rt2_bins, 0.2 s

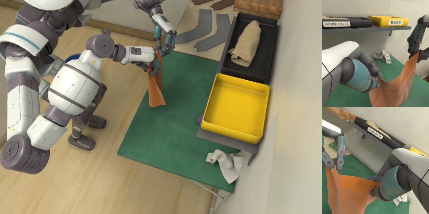R 643 -109 1090, 22 20 -95, 90 34 28, 0, tips 19 48 154, 26 62 154, 5 61 155. L 639 36 1050, 5 -62 -78, -96 18 -20, 0, tips 22 -52 153, 34 -64 155, 5 -60 154. Base. Camera 931 -805 1918, -19 53 -83, 95 32 -1

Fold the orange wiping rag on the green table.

0 129 124 122 126 129 106 254 128 128 128 128 128 128 128 128 128 130 129 133 140 122 141 255 128 128 128 128 128 128 128 128 128 128 128 128
